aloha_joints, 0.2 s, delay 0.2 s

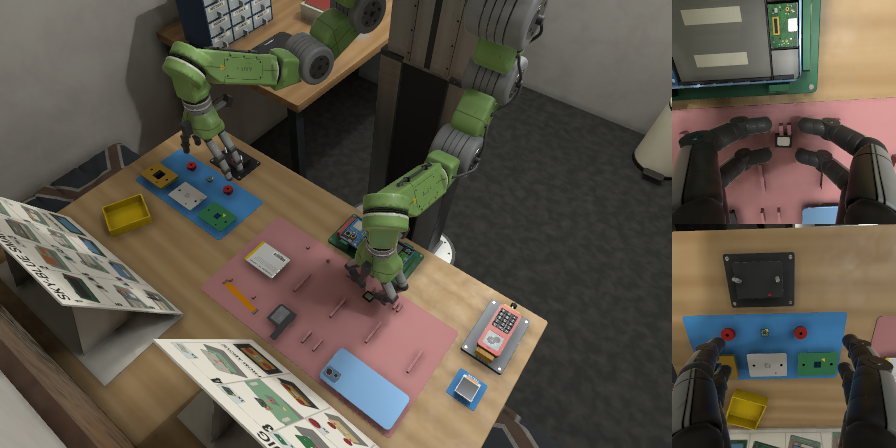R joints 14 -31 80 66 116 153 12, 425 -285 106, 0 0 -100, 0 100 0, 126, tips 18 -74 147, 18 74 147, -18 74 147, -18 -74 147. L joints 1 -19 45 84 57 -144 -39, 431 206 20, -1 0 -100, 8 100 0, 24, tips 19 21 130, 18 -20 131, -18 -20 130, -18 20 130. Torso joints 688. Base. Camera 894 444 889, -50 -37 -79, -61 79 1
[0.023, -0.325, 0.784, 1.471, 0.992, -2.514, -0.683, 0.19, 0.019, 0.021, 0.130, 0.018, -0.020, 0.131, -0.018, -0.020, 0.130, -0.018, 0.020, 0.130, 0.248, -0.547, 1.389, 1.159, 2.020, 2.668, 0.202, 1.00, 0.018, -0.074, 0.147, 0.018, 0.074, 0.147, -0.018, 0.074, 0.147, -0.018, -0.074, 0.147, 0.688, 0.000, 0.000, 0.000]

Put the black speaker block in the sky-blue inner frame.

[0.026, -0.311, 0.732, 1.488, 0.949, -2.452, -0.740, 0.19, 0.019, 0.021, 0.130, 0.018, -0.019, 0.130, -0.018, -0.020, 0.130, -0.018, 0.020, 0.130, 0.247, -0.545, 1.389, 1.158, 2.020, 2.668, 0.202, 1.00, 0.018, -0.074, 0.147, 0.018, 0.074, 0.147, -0.018, 0.074, 0.147, -0.018, -0.074, 0.147, 0.688, 0.000, 0.000, 0.000]
